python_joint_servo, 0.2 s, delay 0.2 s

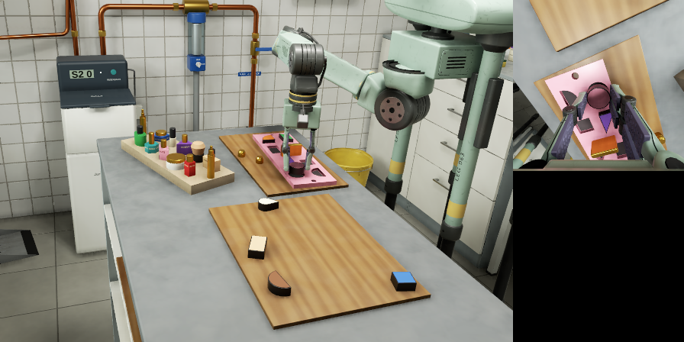R joints 61 104 -69 134 -65 94 9, 536 53 52, 0 0 -100, 92 -38 0, 37. Torso joints 579. Base. Camera 1038 1103 545, -32 -85 -41, -94 33 5
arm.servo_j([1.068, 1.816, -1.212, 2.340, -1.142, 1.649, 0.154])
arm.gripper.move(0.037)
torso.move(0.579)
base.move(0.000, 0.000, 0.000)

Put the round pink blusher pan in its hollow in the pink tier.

arm.servo_j([1.064, 1.810, -1.228, 2.347, -1.157, 1.639, 0.159])
arm.gripper.move(0.028)
